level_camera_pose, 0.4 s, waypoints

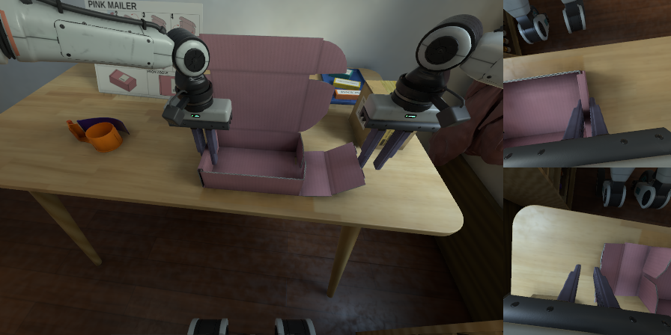R 283 369 327, 1 100 1, -99 1 11, 30. L -109 396 366, 0 100 1, -99 0 10, 12. Base. Head 0 50. Camera 427, 0 76 65, 100 0 0
R571592332501600501401501511030 L473599342500600501401500510012 B500500500 E500500

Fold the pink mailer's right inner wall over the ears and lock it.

R562584333500600500401500510061 L472603342500600500401500510009
